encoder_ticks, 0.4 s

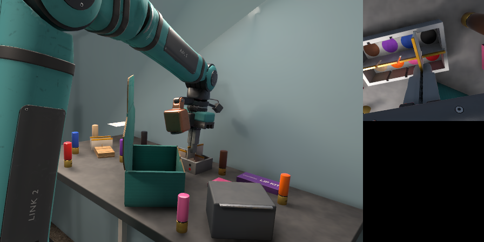R joints -13 6 102 1 76 -165, 671 144 69, -8 1 -100, -5 -100 0, 2. Base. Camera -28 -395 329, 75 63 -19, 65 -76 6
1902,2118,3213,2064,2912,172,2,0,0,2048

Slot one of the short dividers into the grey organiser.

1902,2121,3224,2064,2898,172,0,0,0,2048
